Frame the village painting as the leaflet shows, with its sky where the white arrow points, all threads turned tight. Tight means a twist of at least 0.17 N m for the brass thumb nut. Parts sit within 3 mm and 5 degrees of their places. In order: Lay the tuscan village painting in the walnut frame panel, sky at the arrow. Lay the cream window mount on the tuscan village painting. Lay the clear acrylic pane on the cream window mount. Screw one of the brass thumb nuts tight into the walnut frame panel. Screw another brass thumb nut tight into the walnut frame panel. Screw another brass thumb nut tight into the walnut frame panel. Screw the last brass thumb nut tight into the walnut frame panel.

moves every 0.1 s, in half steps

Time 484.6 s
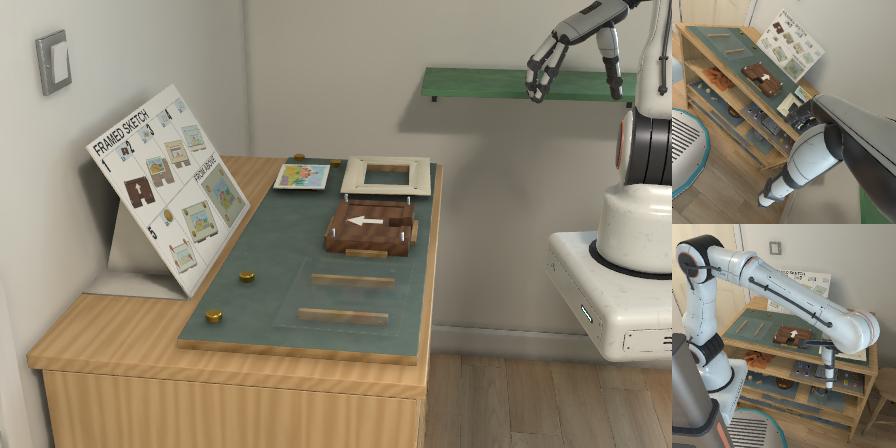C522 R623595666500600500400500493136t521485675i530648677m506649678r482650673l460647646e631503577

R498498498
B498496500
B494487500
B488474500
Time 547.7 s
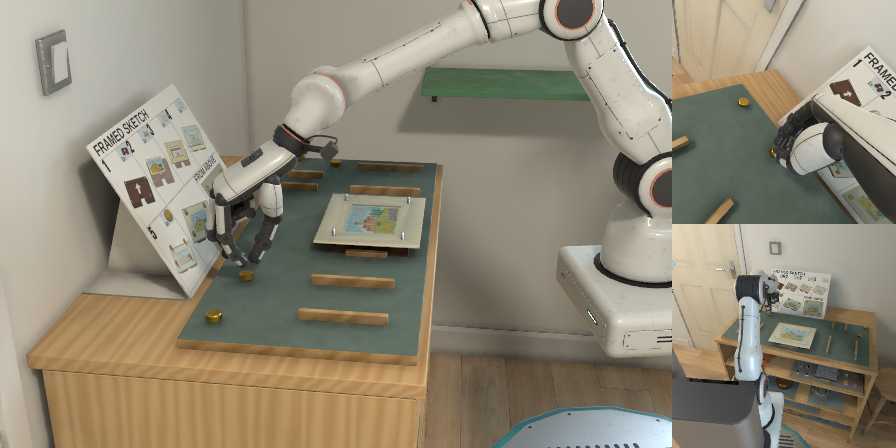C522 R465637569499600500403499475000t523560673i533579676m509580675r486560580l469559573e594540592

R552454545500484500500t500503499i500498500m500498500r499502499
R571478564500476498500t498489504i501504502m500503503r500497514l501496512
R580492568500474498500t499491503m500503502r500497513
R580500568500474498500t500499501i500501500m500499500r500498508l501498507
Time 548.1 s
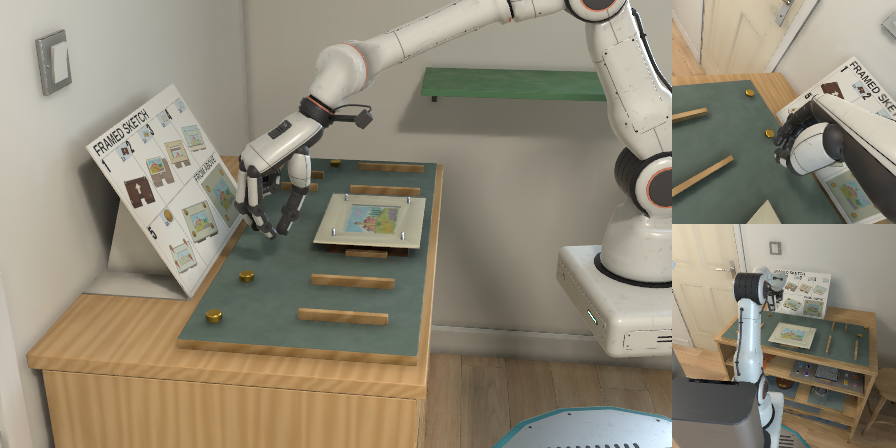C522 R478631580498600500408498461006t522554675i533581677m509582677r486557590l470556582e606534597

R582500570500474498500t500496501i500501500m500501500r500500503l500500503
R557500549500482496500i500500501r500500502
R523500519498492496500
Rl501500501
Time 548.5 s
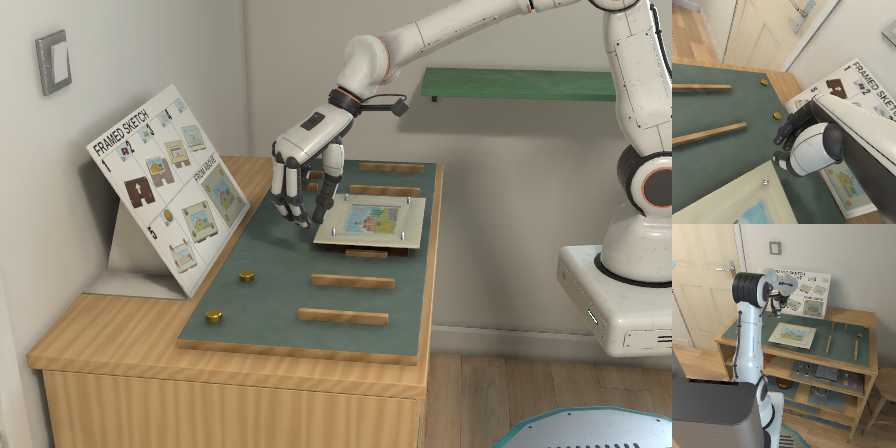C522 R490631590498600500414498449010t522551676i533582678m509582677r486557594l469556585e613531600

hold
hold
R489498489500500500500t500497501i500503500m500503501
R471498476t500491501i500509500m500509501
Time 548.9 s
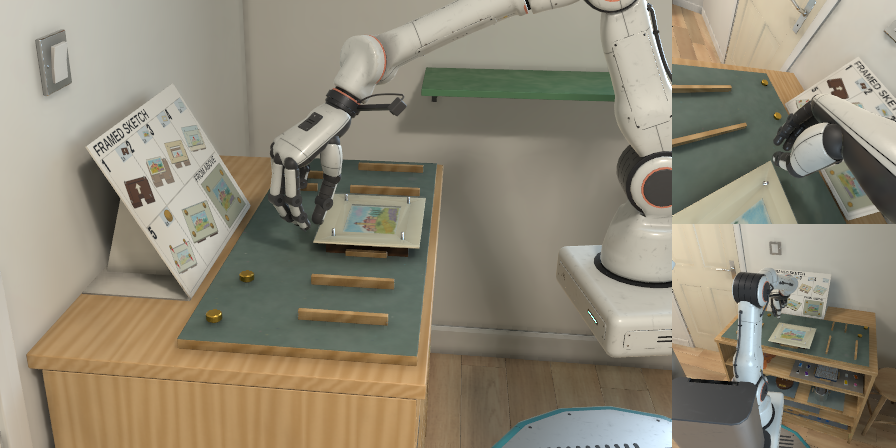C522 R489631589499600499414499449011t521550677i533582678m509583677r486557594l470556585e612532600

R454498461t500489500i500511500m500511501
R441496449500498500500i500509500m500508500
R429496440
R425500438
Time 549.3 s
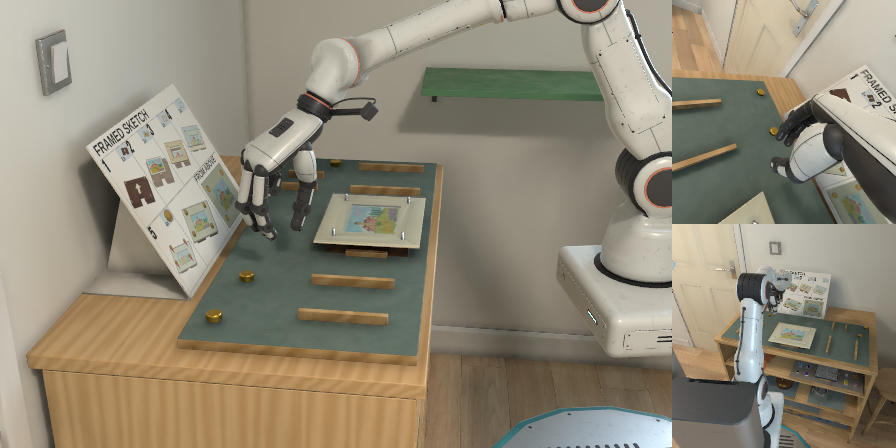C522 R476630579500600500415500448032t521540677i533593678m509593678r486557594l470556585e601537598

R433514444
R448526457500500504500
R467536472
R489536489
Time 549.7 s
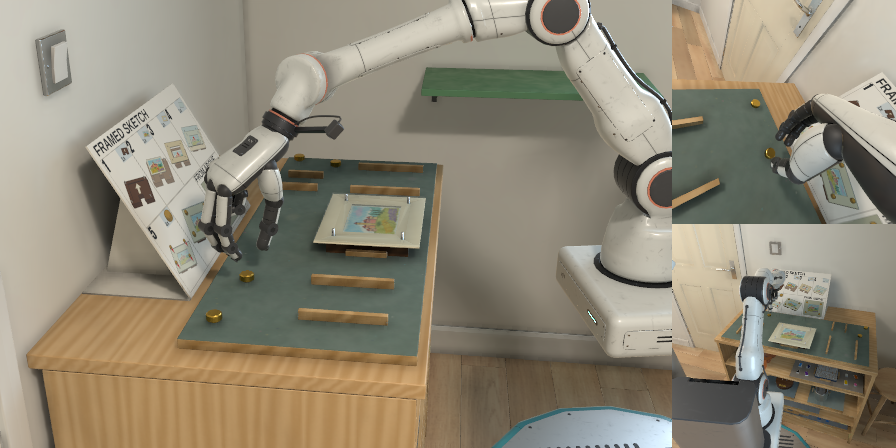C522 R464635570500600500415501448033t521539676i533594678m509594678r486557594l470556585e589544595

R500522498
hold
hold
R502508502
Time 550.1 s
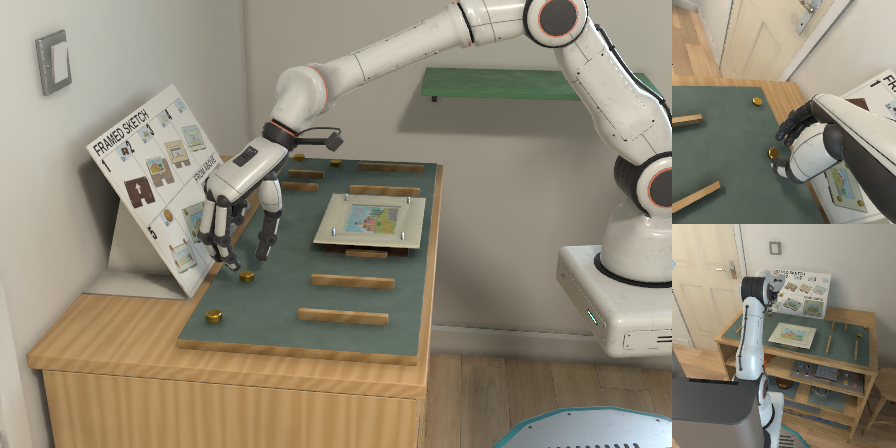C522 R464639569499600500415499448033t521539677i533594678m509594678r486557594l470556585e589544595

R502518502
R502524502
R502522502
R502520502500498500500
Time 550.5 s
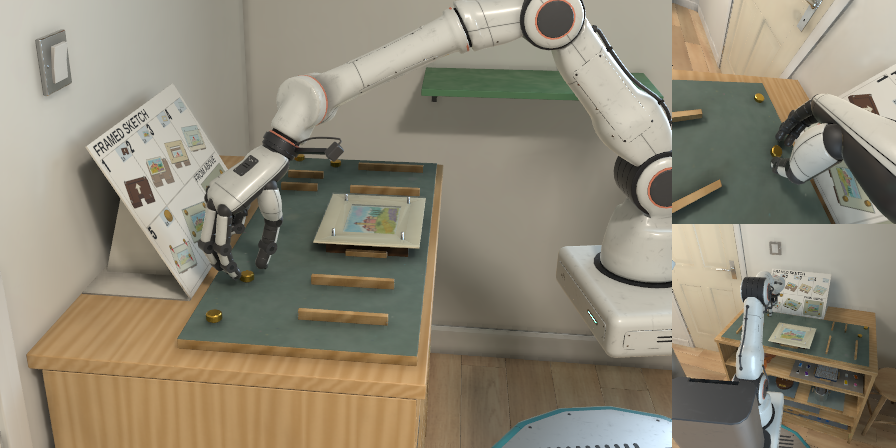C522 R464643569499600500415499448033t521539677i533594678m509594678r486557594l470556585e587545595

R502518502
R502510500
R502502500
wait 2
Rt500506500i500494500m500494500
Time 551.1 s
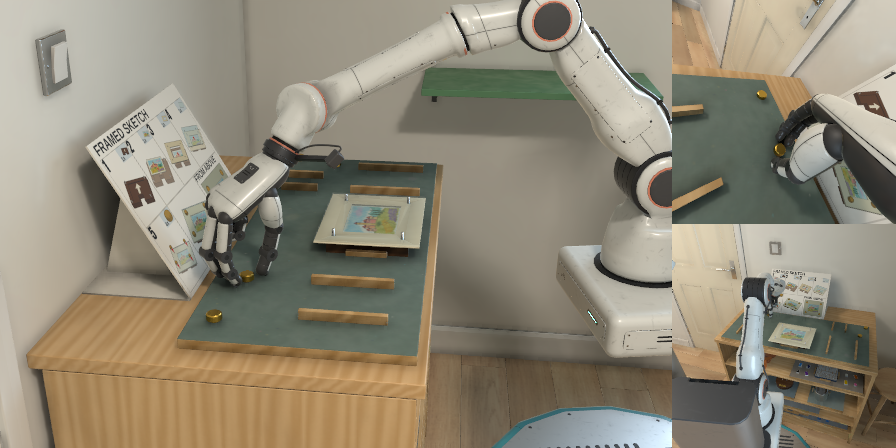C522 R464646569499600500415499447033t521539676i533594678m509594678r486557594l470556585e586546595

Rt500512500i500488500m500489500
Rt500507499i500497499m500498499r500500499l500500499
Rt501514497i499495498m500496498r500500496l500500496
Rt502518495i499493497m500494497l501500496
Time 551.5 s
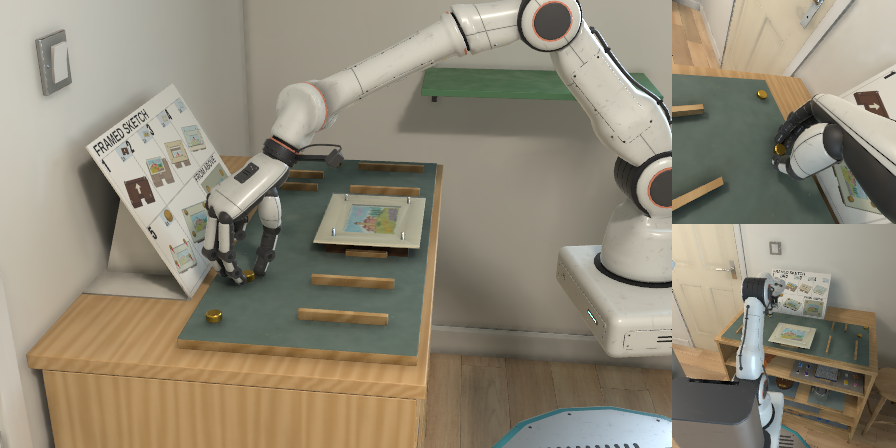C522 R464646569499600500415500447020t521545677i533586678m509587678r486557593l470556584e586546595

Rr500500496l501501496
Rt501513496r500500496l501501496
Rt501513496r500500496
Rr500501496l500501497
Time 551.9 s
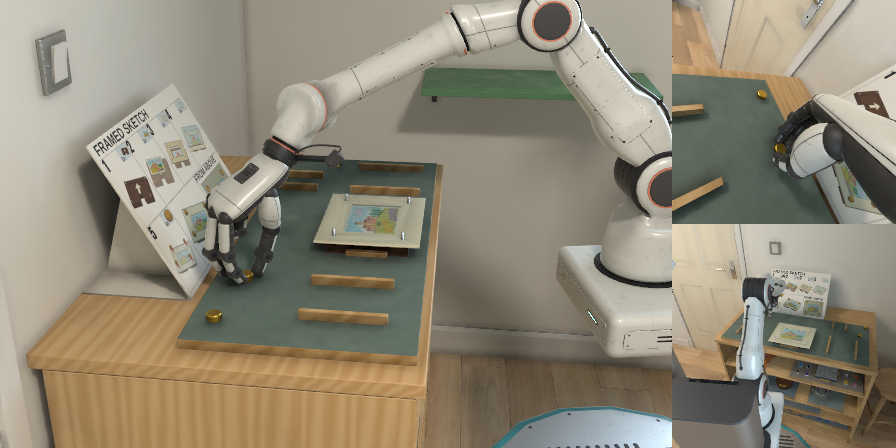C522 R464646569499600500415499447015t522549676i534585677m509585677r486557587l470557578e586546595

Rr500501496l500501497
hold
R502488500r500501496l500501497
R504472502
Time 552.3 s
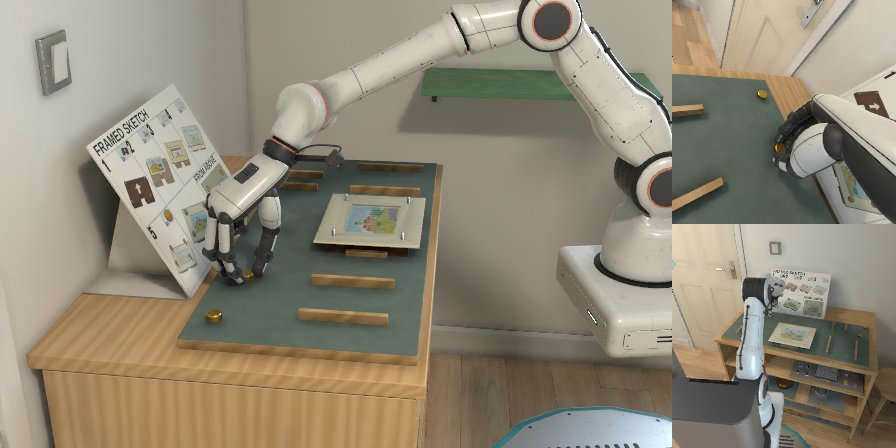C522 R464646569499600500415499447015t522549676i534585677m509585677r486558583l470558575e587546595

R506448504
R510430509r499502498l500501498
R525432521500498500500
R552454545500496500500
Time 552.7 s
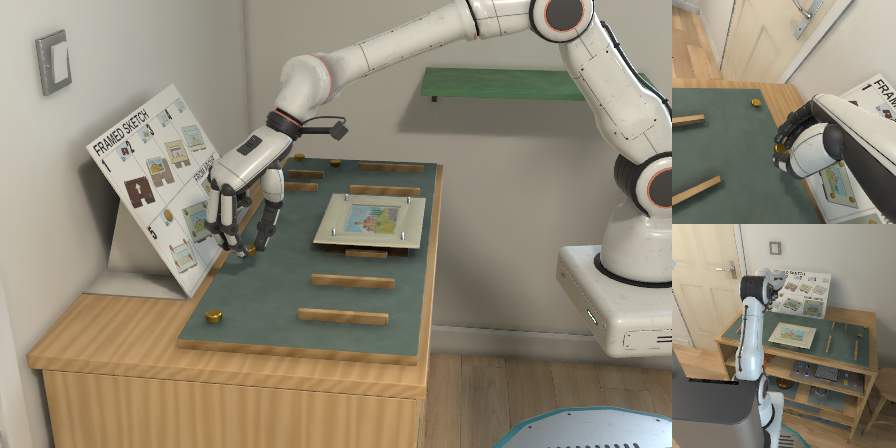C522 R466633571498600500415499447015t522549676i534585677m509585677r486560580l469559573e592541596

R573478562500494500500
R579492566500494498500
R582498570500494498500
R582500569500494496500
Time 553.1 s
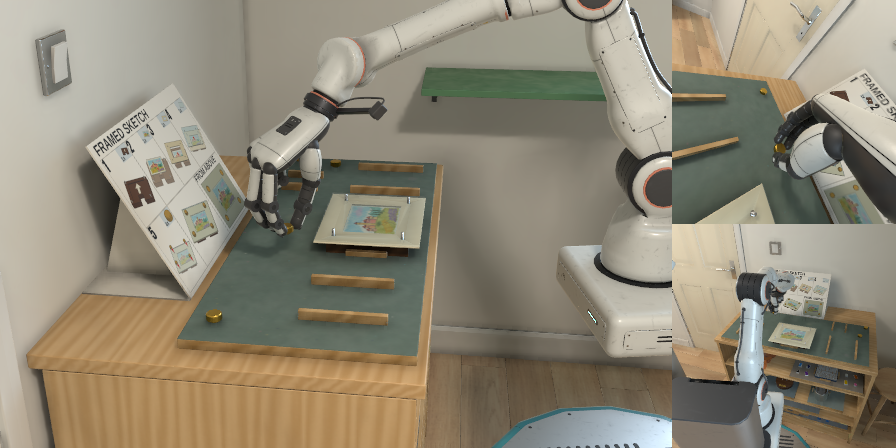C522 R480630583497600500417498444015t522549676i534585677m509585677r486560580l469559572e606534600

R581500564500494496500
R571500558500494496500
R557508549
R538518532
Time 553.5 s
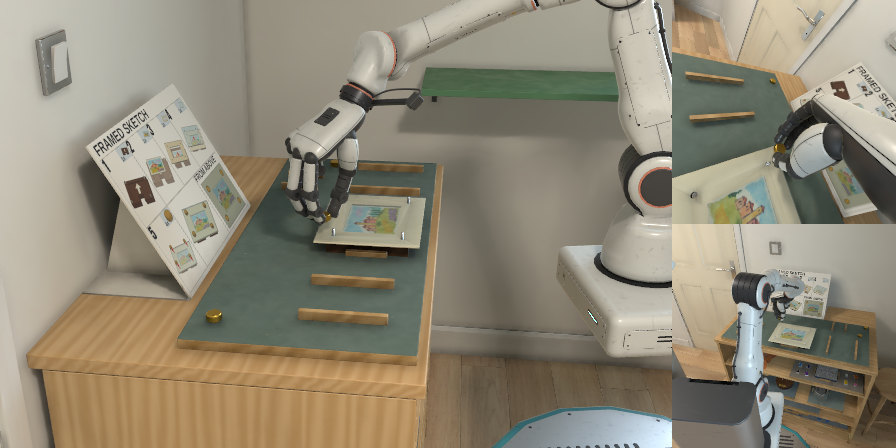C522 R497631597497600499420498440015t522549676i534585677m509585677r486560580l469559572e617530602

R523520517
R510510507
R504502502
hold
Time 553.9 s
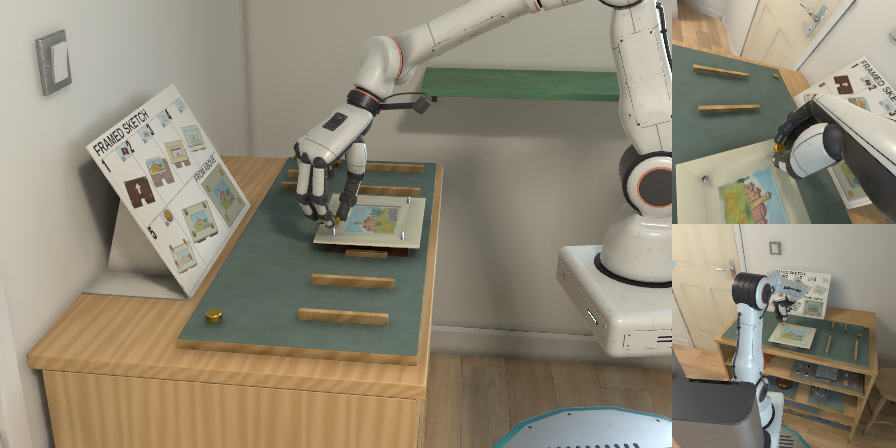C522 R500633600499600500420499440015t522549676i534585677m509585677r486560580l469559572e618530603

hold
R502504500
R502508500500498498500
R502510500
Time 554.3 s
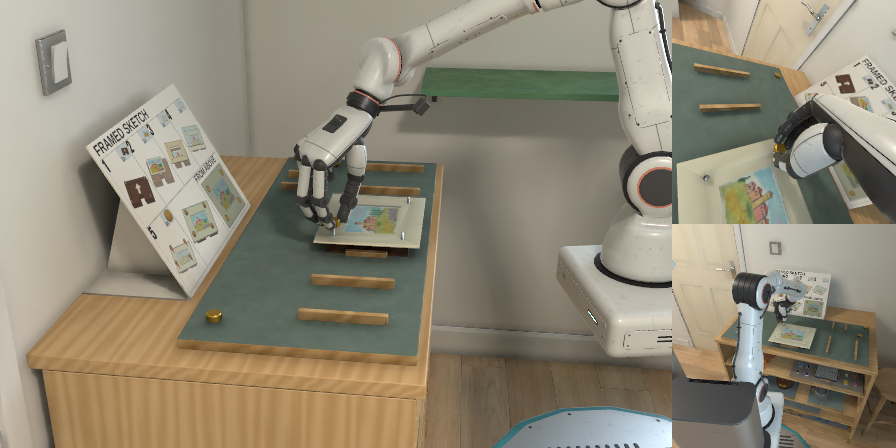C522 R501635599500600500420500440015t522549676i534585677m509585677r486560580l469559572e617530603

R502508502
R502506502
R502506500
hold
